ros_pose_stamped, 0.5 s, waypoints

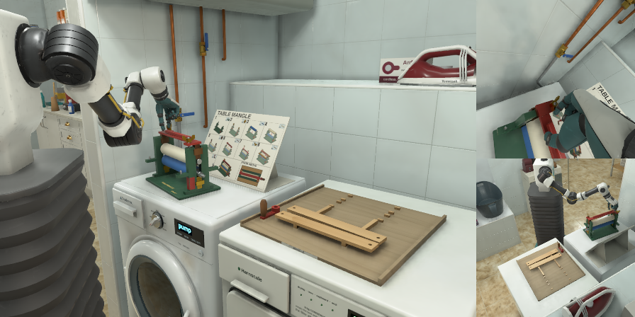R 643 -317 1078, 1 0 -100, 94 -35 1, 23, tips 15 19 124, 15 72 125, 7 43 74, -10 40 66, -22 39 60. Base. Camera -779 -429 1306, 96 -12 -26, -13 -99 -2
pose: {position: {x: 0.6429, y: -0.3170, z: 1.0783}, orientation: {x: 0.822, y: 0.569, z: 0.001, w: 0.003}}
gripper: {position: 0.0232}
thumb: {thumb_x: 0.0150, thumb_y: 0.0192, thumb_z: 0.1244}
index: {index_x: 0.0153, index_y: 0.0716, index_z: 0.1248}
middle: {middle_x: 0.0067, middle_y: 0.0431, middle_z: 0.0736}
ring: {ring_x: -0.0101, ring_y: 0.0402, ring_z: 0.0657}
little: {little_x: -0.0215, little_y: 0.0389, little_z: 0.0595}
base: {forward: 0.0000, left: 0.0000, turn_left: 0.000}

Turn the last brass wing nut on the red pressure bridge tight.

pose: {position: {x: 0.6439, y: -0.3236, z: 1.0782}, orientation: {x: 0.822, y: 0.569, z: 0.001, w: 0.003}}
gripper: {position: 0.0241}
thumb: {thumb_x: 0.0153, thumb_y: 0.0193, thumb_z: 0.1245}
index: {index_x: 0.0155, index_y: 0.0736, index_z: 0.1258}
middle: {middle_x: 0.0063, middle_y: 0.0434, middle_z: 0.0730}
ring: {ring_x: -0.0101, ring_y: 0.0401, ring_z: 0.0657}
little: {little_x: -0.0213, little_y: 0.0388, little_z: 0.0596}
base: {forward: 0.0001, left: -0.0001, turn_left: 0.000}
